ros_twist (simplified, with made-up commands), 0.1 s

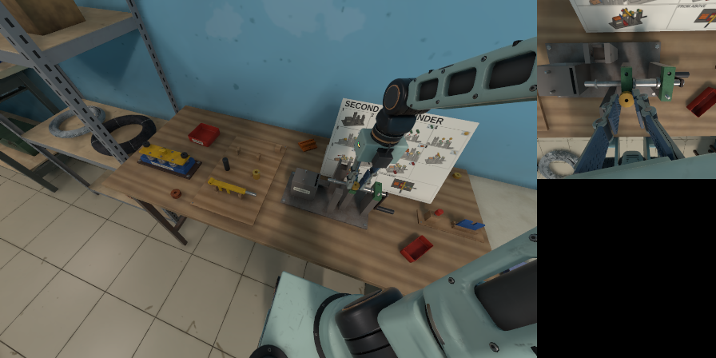R 411 28 155, 0 0 -100, 25 -97 0, 24. Base. Camera -10 160 641, 56 21 -80, 34 -94 0

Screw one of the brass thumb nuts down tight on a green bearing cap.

twist: {linear: {x: 0.000, y: 0.000, z: 0.000}, angular: {x: 0.00, y: -0.03, z: -2.07}}
gripper: {position: 0.000}
cmd_vel: {linear: {x: 0.000, y: 0.000}, angular: {z: 0.00}}
